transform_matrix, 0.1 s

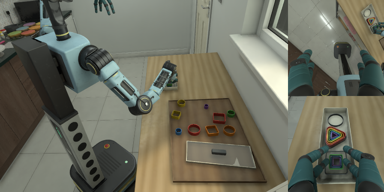R 550 -243 47, 50 40 -76, 63 -78 0, 33, tips 19 -25 131, 19 25 131, -19 25 131, -19 -25 131. L 437 168 477, 0 0 -100, 0 -100 0, 112, tips 19 66 131, 19 -66 131, -19 -66 131, -19 66 131. Base. Camera -335 -932 775, 54 59 -60, 68 -73 -10
right matrix: 0.593 0.628 0.504 0.550 0.481 -0.778 0.404 -0.243 0.645 0.003 -0.764 0.047; gripper: 0.033; thumb: 0.019 -0.025 0.131; index: 0.019 0.025 0.131; middle: -0.019 0.025 0.131; ring: -0.019 -0.025 0.131
left matrix: 1.000 0.001 -0.002 0.437 0.001 -1.000 0.000 0.168 -0.002 0.000 -1.000 0.477; gripper: 0.112; thumb: 0.019 0.066 0.131; index: 0.019 -0.066 0.131; middle: -0.019 -0.066 0.131; ring: -0.019 0.066 0.131
base: 0.000 0.000 0.000

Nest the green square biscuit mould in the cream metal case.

right matrix: 0.592 0.628 0.505 0.550 0.481 -0.778 0.403 -0.243 0.646 0.004 -0.763 0.038; gripper: 0.036; thumb: 0.019 -0.027 0.131; index: 0.019 0.027 0.131; middle: -0.019 0.023 0.130; ring: -0.019 -0.023 0.130
left matrix: 1.000 0.001 -0.001 0.437 0.001 -1.000 0.000 0.168 -0.001 0.000 -1.000 0.477
